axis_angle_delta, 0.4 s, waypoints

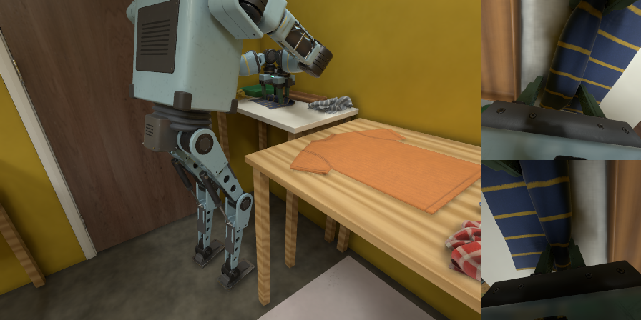R 481 -59 816, 0 1 -100, 97 -26 0, 27. L 521 58 817, -1 0 -100, -96 26 0, 68. Base. Camera -597 -796 1127, 63 63 -44, 69 -73 -6

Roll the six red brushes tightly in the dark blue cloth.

right rotation: 0.16 -0.85 -0.49 0.1; gripper: 2.4
left position: -0.1 0.0 -0.2; rotation: -0.33 -0.93 -0.14 0.1; gripper: 6.5
base: 0.0 0.0 0.0
